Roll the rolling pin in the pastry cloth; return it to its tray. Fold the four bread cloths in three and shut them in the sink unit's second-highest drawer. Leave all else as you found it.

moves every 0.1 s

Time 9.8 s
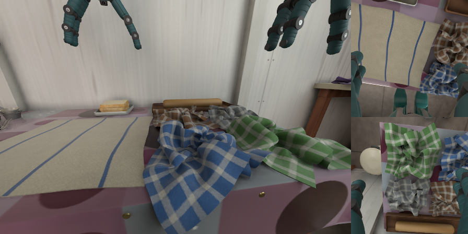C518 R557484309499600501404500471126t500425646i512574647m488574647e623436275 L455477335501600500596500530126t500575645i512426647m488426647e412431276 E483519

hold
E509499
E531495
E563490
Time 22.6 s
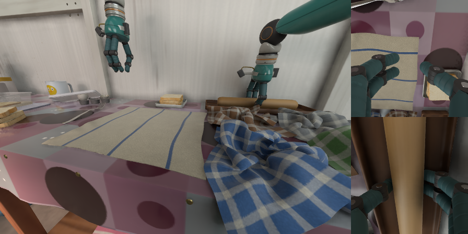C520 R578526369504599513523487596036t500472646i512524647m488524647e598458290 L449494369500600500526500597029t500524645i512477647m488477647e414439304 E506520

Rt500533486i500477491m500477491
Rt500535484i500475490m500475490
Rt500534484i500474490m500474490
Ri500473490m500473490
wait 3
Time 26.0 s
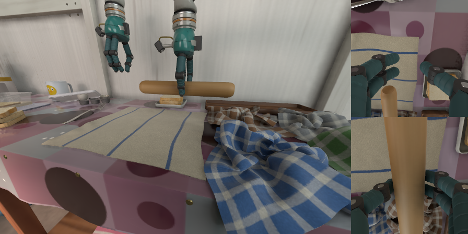C520 R502509341501600504526496597032t500474645i512524646m488524646e565446299 L449494369500600500526500597029t500524645i512477647m488477647e414439304 E506520

R459503490498500501500e465504503
R463505492498500501500
R470510496
R477516499
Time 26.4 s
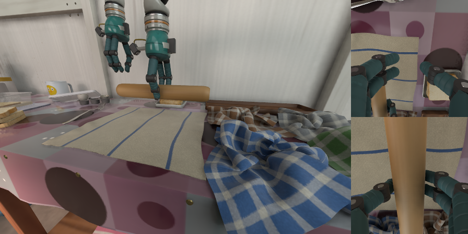C520 R487511337500600501526499597032t500474645i512524646m488524646e551449300 L449494369500600500526500597029t500524645i512477647m488477647e414439304 E506520

R483518502
R488518503
R492514502
R495509501
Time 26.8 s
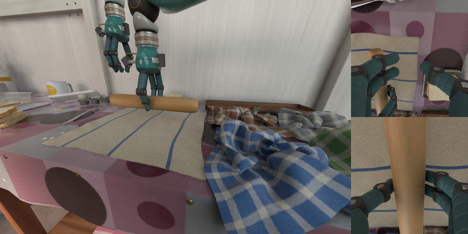C520 R480519338500600501526500597032t500474645i512524646m488524646e544454300 L449494369500600500526500597029t500524645i512477647m488477647e414439304 E506520

R497504501
hold
hold
hold
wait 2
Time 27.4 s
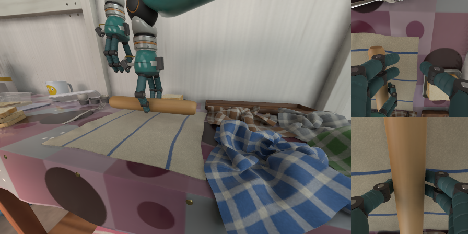C520 R479521338500600501526499597032t500474645i512524646m488524646e543455300 L449494369500600500526500597029t500524645i512477647m488477647e414439304 E506520

R500501500
R500504500
R500505499
R500505499
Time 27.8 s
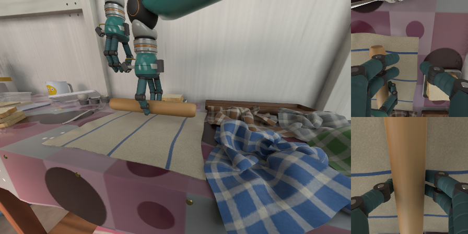C520 R479523338500600501526499597032t500474645i512524646m488524646e544456300 L449494369500600500526500597029t500524645i512477647m488477647e414439304 E506520

R500505500
R500505500
R500505500
R500505500
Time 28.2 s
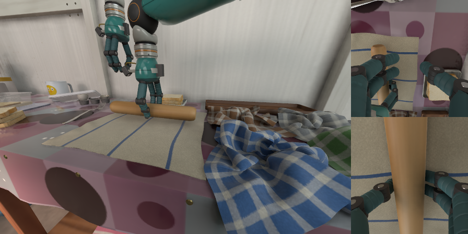C520 R479526338500600501526499597032t500474645i512524646m488524646e543458300 L449494369500600500526500597029t500524645i512477647m488477647e414439304 E506520

R500504500
R500503500
R500503500
R500503500
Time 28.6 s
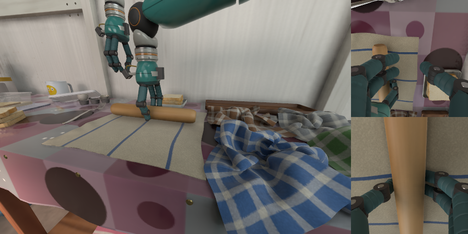C520 R479527338500600501526499597032t500474645i512524646m488524646e543459300 L449494369500600500526500597029t500524645i512477647m488477647e414439304 E506520

R500503499
R500503499e499498500
R500502500
R500499500
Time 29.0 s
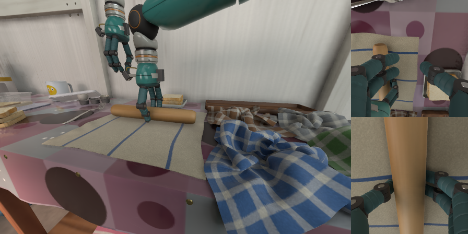C520 R479528338500600501526499597031t500475644i512524646m488523646e543458300 L449494369500600500526500597029t500524645i512477647m488477647e414439304 E506520

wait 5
R500500500t500528488i500477491m500477491
R500501500t500512496i500490497m500490497
Rt500499500i500501500m500501500
Rt500498500i500502500m500502500
Rt500498500i500503500m500503500
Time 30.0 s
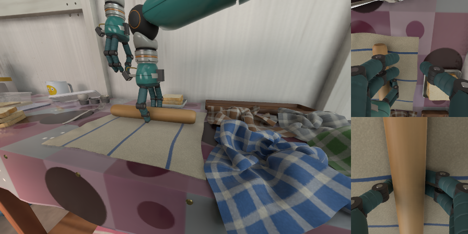C520 R479528338500600501526499597036t500473645i512525646m488525646e543459300 L449494369500600500526500597029t500524645i512477647m488477647e414439304 E506520

Rt500497500i500504500m500504500
Rt500490500i500510500m500510500
Rt500492501
hold
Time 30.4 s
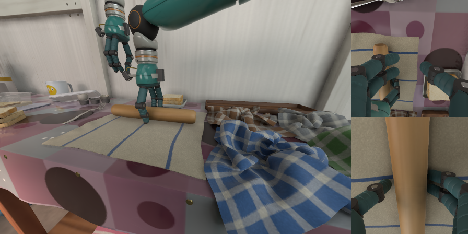C520 R479529338500600501526499597052t500464645i512534646m488534646e543459300 L449494369500600500526500597029t500524645i512477647m488477647e414439304 E506520

hold
Rt500499500
hold
hold
R500501500
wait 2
R500496500 L501503500
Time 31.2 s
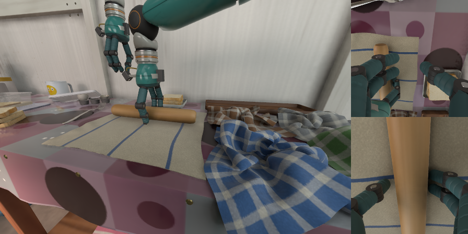C520 R479529338500600501526499597055t500463645i512536646m488535646e543459300 L449494369500600500526500597029t500524645i512477647m488477647e414439304 E506520

R500490500 L502506500
R500483500 L503510499
R501478500 L504512498
R503477502 L505513498
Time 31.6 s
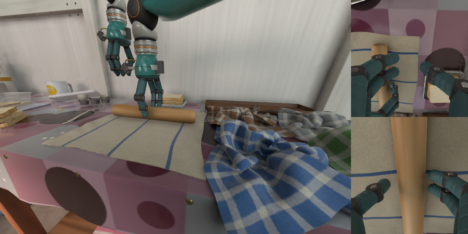C520 R479522338500600501526499597055t500463645i512536646m488535646e544455300 L451498368500600500526500597029t500524645i512477647m488477647e413441304 E506520

R507480503 L505514499
R515487506 L504514499
R524494509499500500500 L504513498
R530499511 L505513498
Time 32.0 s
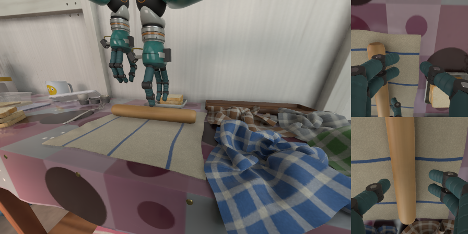C520 R486516341500600501526500597055t500463645i512536646m488535646e549452300 L453504368500600500526500597029t500524645i512477647m488477647e413443305 E506520

R533500512 L505513498
R533500513 L504513498
R533501512499500499500 L504513499
R533501512e519497499 L504512499
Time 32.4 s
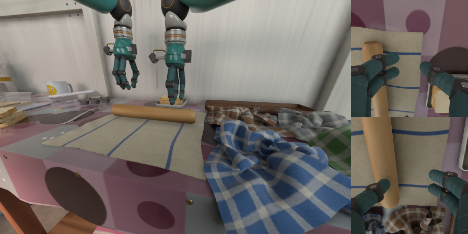C520 R500516346500600500526500597055t500463645i512536646m488535646e560453301 L455510367500600500526500597029t500524645i512477647m488477647e414446306 E506520

R531500512 L504512498
R524499509 L503509498
R516501506 L502506499
R508501503 L501503500
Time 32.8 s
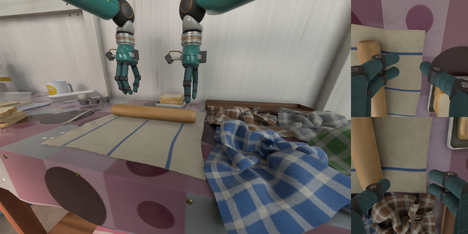C520 R511516350500600499526501597055t500463645i512536646m488535646e566452300 L456514366500600500526500597029t500524645i512477647m488477647e414447306 E506520

hold
hold
hold
R500502500t500508500i500492500m500492500 L500502500
R501504500t500512500i500488500m500488500 L500505500
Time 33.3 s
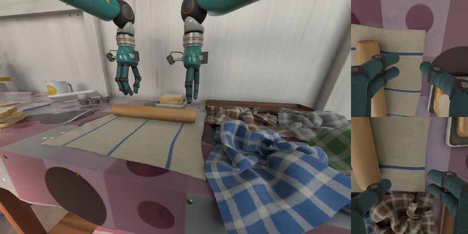C520 R512517350500600500526500597048t500467645i512532646m488532646e566453300 L456514366500600500526500597029t500524645i512477647m488477647e414447306 E506520

R502507500t500511500i500489500m500489500 L501508499
R502509500t500508498i500494499m500494499 L501510499
R502510500t500502500i500498500m500498500 L501511499
R502510499t500509498i500493499m500493499 L501512499
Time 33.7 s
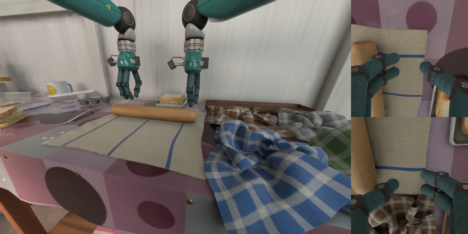C520 R512520350500600500526500597031t500476644i512524646m488524646e567454301 L456518366500600500526500597029t500524645i512477647m488477647e414449307 E506520

R502510499t500519494i500485496m500485496 L501512499
R501510500t500503500i500497500m500497500 L500512500
R500510500t500492503i500505502m500505502 L500512500
R500510500t500488504 L500511500
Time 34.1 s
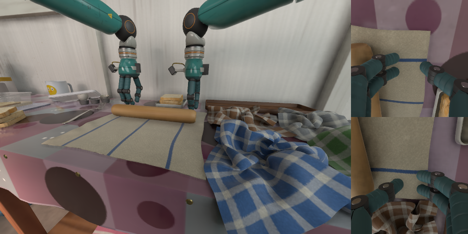C520 R513524350500600499526500597018t500483644i512518646m488518646e568457301 L457524366500600500526501597029t500524645i512477647m488477647e414452307 E506520

R500509500i500505501m500505501 L500511500
R500509500 L500511500
R500507500 L500509500
R500505500 L500506500
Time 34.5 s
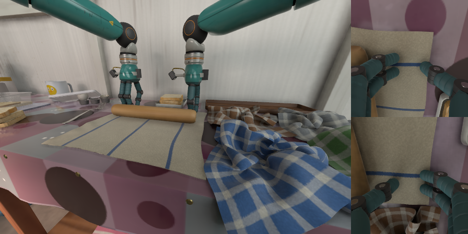C520 R513528350500600500526500597029t500476645i512523646m488523646e568459301 L457528366500600500526500597029t500524645i512477647m488477647e414454307 E506520

hold
hold
hold
R500502500 L500501500
L500502500
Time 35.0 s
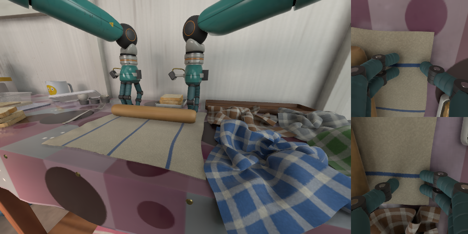C520 R513528351500600500526500597029t500476645i512522646m488522646e568459301 L457529366500600500526500597029t500524645i512477647m488477647e414454308 E506520

R500503499i500501501 L500503500
Rm500501501 L500503500
L500503501
R500504500m500501501 L500504501
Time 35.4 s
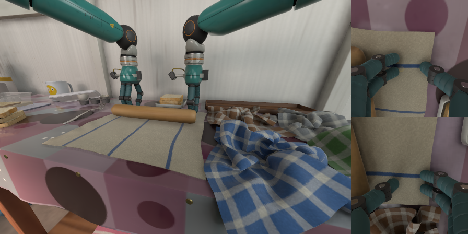C520 R513528350500600500526500597030t500476645i512523647m488523647e568459301 L457530366500600500526500597029t500524645i512477647m488477646e414455308 E506520

hold
L499504500
R500503500 Lt500501501
hold
R500504500i500501501
hold
Rm500502500 Lm500499501
hold
Li500499501
R500504499t500505500i500495500m500496500 Lt500495500i500505500m500505500
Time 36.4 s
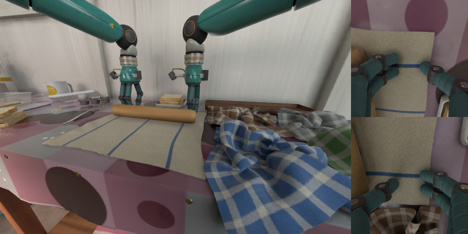C520 R513528351500600500526500597030t500476646i512523647m488523646e568459301 L457530366500600500526500597029t500524646i512477647m488477647e414455308 E506520

R500504498 L499504498
R499503497t500505500i500495500m500495500 L499504497t500495500i500505500m500505500
R499503497t500505500i500495500m500495500 L499504497t500495500i500505500m500505500
R499503497t500505500i500496500m500496500 L498504497t500495500i500505500m500505500
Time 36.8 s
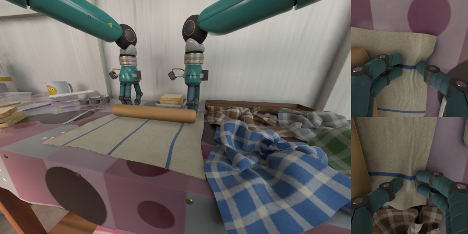C520 R513528349500600500526500597017t500482646i512516646m488517646e568459301 L457530365500600500526500597018t500517645i512483647m488483647e413455307 E506520

R500503497t500505500i500496500m500496500 L498504497t500495500i500505500m500505500
R500504497t500505500i500496501m500496501 L499504497t500495500i500505500m500505500
R500504497t500505500m500496501 L499504497t500496500i500505500m500505500
R499504497t500505500i500496501m500496501 L499504498t500496500i500505500m500505500
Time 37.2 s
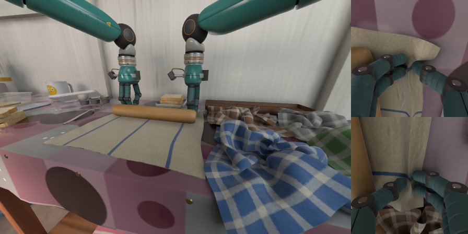C520 R512528348500600500526500597007t500488646i512512646m488512647e569459301 L456530364500600500526500597006t500512645i512488647m488488647e412454307 E506520

R499504497t500505500i500496500m500495500 L499504498t500496500i500505500m500505500
Rt500506500i500495500m500495500 L499504498t500496500i500505500m500505500
Rt500506500i500496500m500495500 Lt500496500i500505500m500505500
Rt500506499i500496500m500495500 L499504500t500496500i500505500m500505500
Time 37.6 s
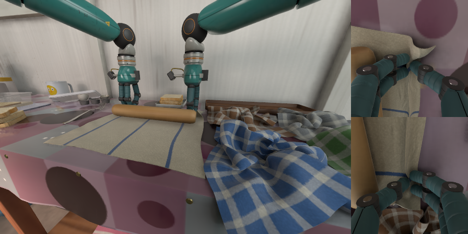C520 R512528348500600500526500597000t500492647i512508647m488508647e569459301 L456529363500600500526500597000t500509646i512492647m488492647e411454307 E506520

Rt500502499i500495500m500495500 Lt500500499i500506500m500506500
R501504501i500494500m500494500 Lt500500499i500507499m500506499
Rt500503498i500499499m500498499 Lt500497499i500503499m500503499
Rt500517492i500490495m500490495 Lt500484494i500510495m500510495
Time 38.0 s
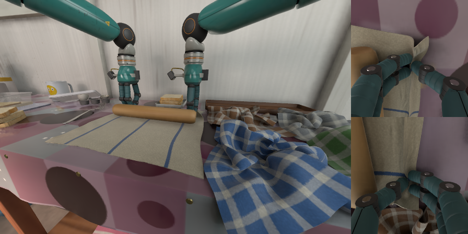C520 R512528348500600500526500597000t500490647i512506647m488506647e569459301 L456529363500600500526500597000t500510646i512496647m488494647e411454307 E506520

Rt500529483i500481489m500481489 Lt500473485i500519489m500519489
Rt500536476i500474485m500474484 Lt500466477i500525484m500526484
R500502500 L499503500
R501500499 L498500499t500468478
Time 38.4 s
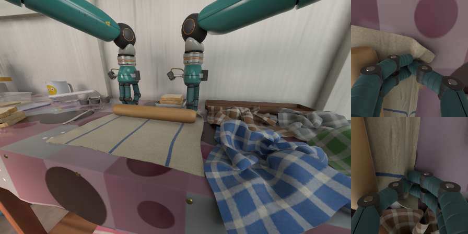C520 R512528347500600500526500597000t500494645i512505646m488505646e569459301 L456530363500600500526500597000t500507645i512497646m488496646e411454307 E506520

R501496498 L497496498
R501490497 L496491497t500469479
R500487495501499500500 L496488495500499500500
R500487493 L496487493
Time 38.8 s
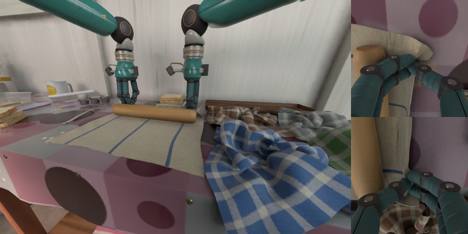C520 R511524346499600501525499597000t500495645i512504646m488505646e570457300 L456526361500600500526500597000t500506644i512497646m488496646e409452305 E506520

R500488492 L495488492
R499489491 L495488491
R498489489 L495489490501500500500
R498490488501500499500 L495490489502500500500
